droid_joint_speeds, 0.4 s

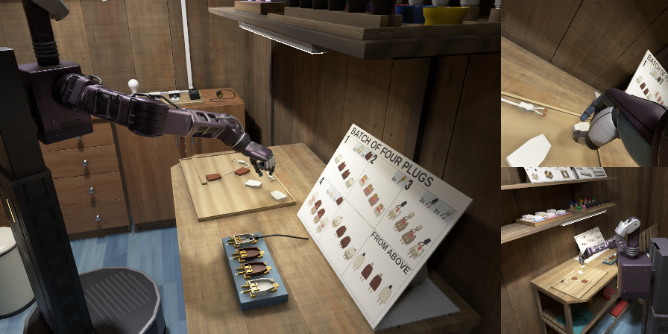R joints 57 91 -77 101 37 -55 90, 429 -543 76, 15 -9 -98, 57 -80 16, 9, tips 12 24 104, 13 54 105, 5 36 62, -8 33 55, -18 33 50. Torso joints 622. Base. Camera -348 -1250 587, 64 64 -42, 70 -72 -2

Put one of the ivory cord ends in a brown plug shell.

[0.11, -0.36, 0.15, -0.44, 0.74, 0.25, -1.19, 0.89, 0.000, 0.000, 0.000, 0.000, 0.000, 0.000, 0.000, 0.000, 0.000, 0.000, 0.000, 0.000, 0.000, 0.000, 0.000, 0.000, 0.000, 0.000, 0.000]
